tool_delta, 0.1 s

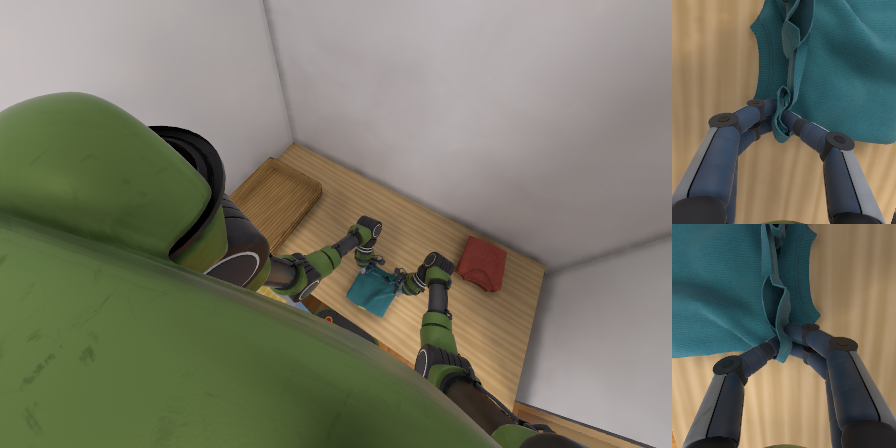R 254 968 207, -25 95 19, 54 -2 84, 0, tips 0 -4 142, 12 8 145, -12 9 144. L 144 968 278, 28 95 -15, -54 3 -84, 0, tips 0 3 141, 12 -10 146, -12 -14 144. Base. Camera 1021, 0 89 45, 100 0 0

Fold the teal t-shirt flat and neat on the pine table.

R499501502501499500501t500514493i500485493m500490495 L499501501499500500500t500488492i500516493m500510496 B500500500
